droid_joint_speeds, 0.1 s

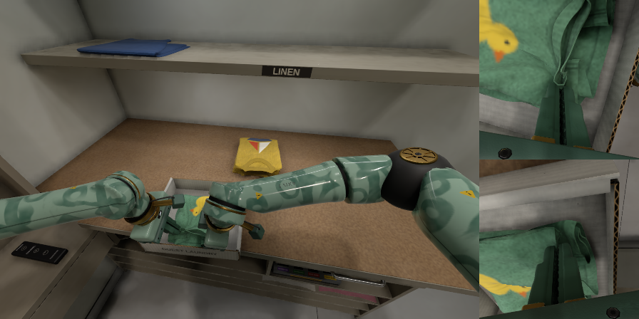R joints 95 3 -106 99 -134 74 -9, 424 103 39, 20 25 -95, -98 -1 -21, 3. L joints 68 63 -77 127 87 -80 -4, 426 213 37, 21 -24 -95, -98 -1 -21, 2. Torso joints 272. Base. Head 6 40. Camera 178 9 516, 76 7 -65, 10 -100 0

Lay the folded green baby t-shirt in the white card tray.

[0.05, 0.01, 0.00, 0.08, -0.07, 0.03, 0.08, 0.99, 0.00, 0.03, 0.01, 0.13, -0.12, -0.03, 0.13, 0.99, 0.000, 0.000, 0.000, 0.00, 0.00, 0.00]
